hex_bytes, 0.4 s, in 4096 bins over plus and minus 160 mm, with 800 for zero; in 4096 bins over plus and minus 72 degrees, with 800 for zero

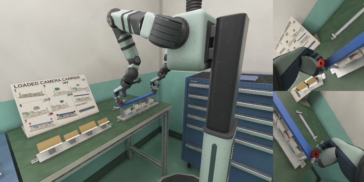R 134 272 1057, 0 100 -1, -86 1 50, 22, tips 13 21 104, 21 56 105, 5 56 106, -8 36 47. L -106 272 792, 0 100 -2, 86 0 -51, 23, tips 14 -21 105, 20 -56 106, 6 -56 105, -8 -36 47. Base. Camera 391, -1 25 97, 100 4 0

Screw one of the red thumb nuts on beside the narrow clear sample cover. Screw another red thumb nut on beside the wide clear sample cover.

8007F38047F87FDA49E7E80080080080080080080080080080080080081A8118047F980DA45E5F800800800800800800800800800800800800800800800
